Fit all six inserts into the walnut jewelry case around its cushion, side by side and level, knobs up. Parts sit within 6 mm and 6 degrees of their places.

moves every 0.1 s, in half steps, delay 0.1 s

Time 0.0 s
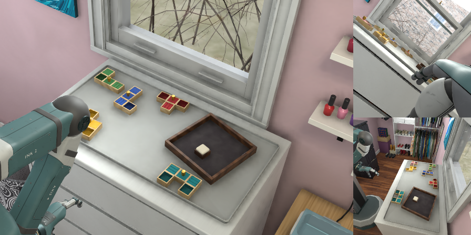C543 R438801452522589541551454573096t515488623i523605624m506606625e449705461

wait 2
Ri501500500
Ri502500500m501500500
Rm502500500
Rm502500500
hold
Ri501500500
hold
Rt500501500i501499500m500499500
R504496506498500502500t500511501i500485501m500488500
R509488515492500505500t500512501i500485501
R521476532485498507500t500515501i500487500m500488500
R530462550475498512500t500513500i500489500m500488500
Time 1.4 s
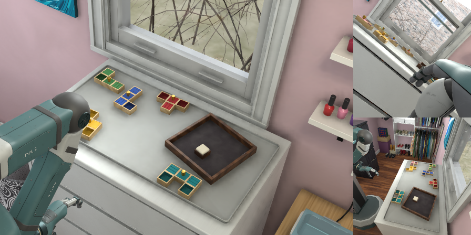C543 R439800453521590539552456574084t515496624i524593626m506597625e449700461

R539448563469498518500t500513500i500488500m500488500
R541440567464498521500t500513500i500488500m500488500
R541438565460498521500t500512500i500488500m500488500
R539438561460498523500t500510500i500488500m500488500
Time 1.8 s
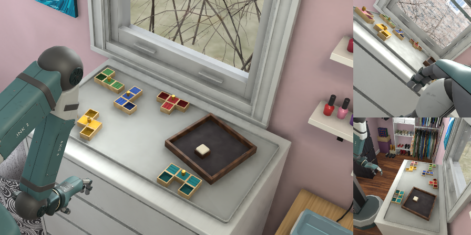C543 R446790465509598518554479582055t515512624i524580625m506584625e446663458

R534438555462498521500t500509500i500490500m500488500
R530440548465498519500t500509500i500495500m500495500
R523448534473498516500t500503500i500497500m500495500
R514460521481498512500t500504500m500496500
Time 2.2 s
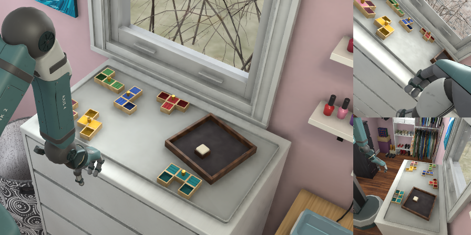C543 R453777477494599491553511584031t515523625i524568625m506570626e437635444

R507476510t500502499i500497499m500497499
R502492502496500502500t501510498i499495499m500495498
Rt500504499i500498499m500498499
Rt500507498i499497499m500496499
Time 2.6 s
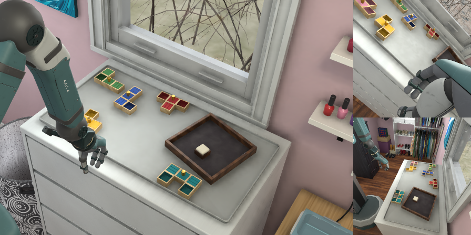C543 R455771479489598482552521583022t515528624i524565625m506566625e435630440

R500500500t499496501i500503501m500502501
B504500502
B514500509
B527500518
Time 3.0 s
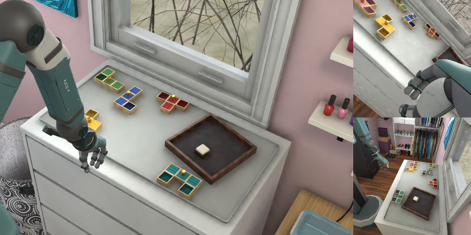C543 R455771479489598482552521583021t515530624i523565625m506566625e435630441

B540501527
B550502533
R500502504 B557502537
B561502538
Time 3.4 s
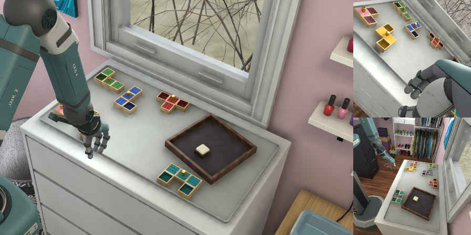C543 R456771497490598481545521587024t515528624i523566626m506567625e439630457

B562502539
B559502538
B553502534
B544501529
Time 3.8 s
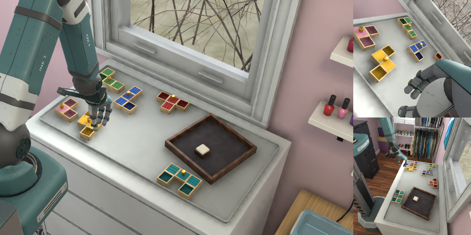C543 R455772526492598480535521591024t515528624i523566626m506567625e443630484

B532501521
B519501513
B507500504
R500498494
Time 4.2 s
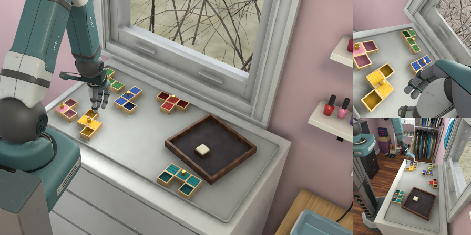C543 R453772543494598480529521593024t515528624i523566626m506567625e443630500

hold
hold
hold
R500504520498494498500
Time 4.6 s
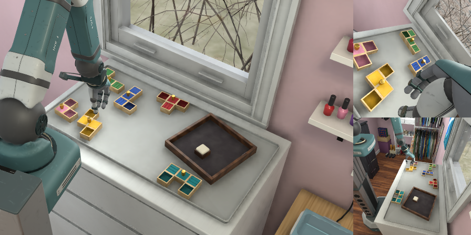C543 R453772542494598480529521593024t515528624i523566626m506567625e444630500

R497508540496484496500
R496514575491474493500
R496520605489464491500
R493524621489458489500
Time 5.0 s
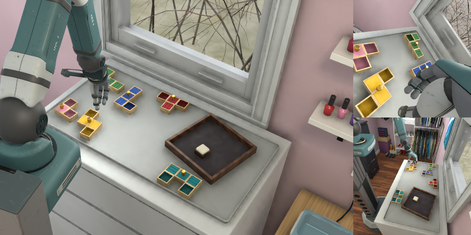C543 R453773551499597476519524595024t515528624i523566626m506567625e443634504

R492524625489458489500
R492524627491458489500
R494526625491458489500
R494526627491458491500
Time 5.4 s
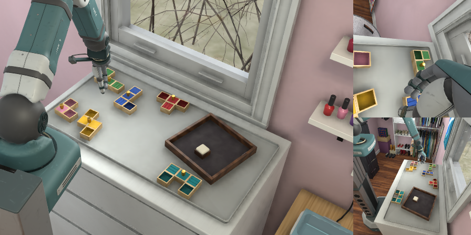C543 R452779578515594470491532594024t515528624i523566626m506567625e440649515

R494526625491460491500
R495530611493464492500
R495534593496470494500
R497530560498482496500
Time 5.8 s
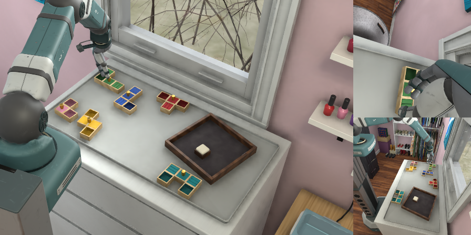C543 R452785603530590469466541585024t515528624i523566626m506567625e438674525

R500522528502490498500
R501510510
R500502502502500500500
hold
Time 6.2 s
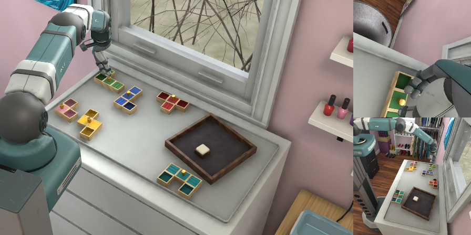C543 R451790612535589471459543581024t515528624i523566626m506567625e437689527

R500500502
hold
Rt500505500i500495500m500496500
R504508498
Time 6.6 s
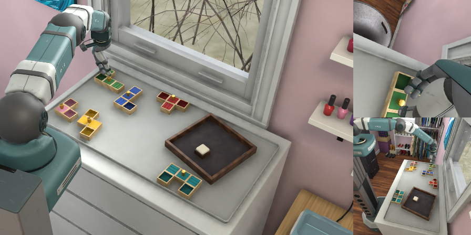C543 R451790612535589471459542581024t515528624i523566626m506567625e437690527

R506518496m500496500
R508522493m500499500
R508522493500502500500t501508498i500495499m500496499
R506518494t500501500i500498500m500499500
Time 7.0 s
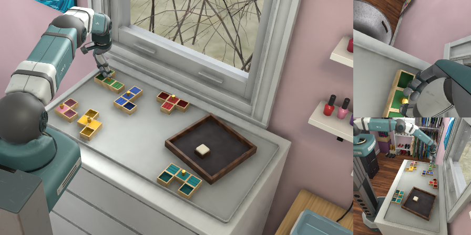C543 R452793611535589471459542581015t515532624i523561626m506563625e438691527

R504512496t501507498i500496499m500496499
R502508498t500497501i500502500m500500501
R502504500
Ri500503501
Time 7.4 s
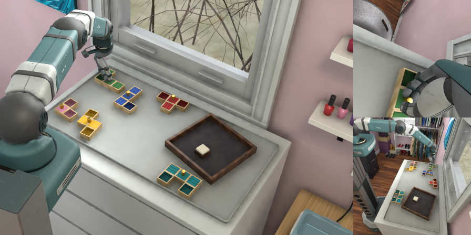C543 R453795610535589471460542581009t515535624i524558625m506560625e438693527

Ri501504501m501500500
Rt500504500i501499501
Rt500505500i500498501
R502504498t500505500i500497501
Rt500500499i500495500
R502504498i500494500
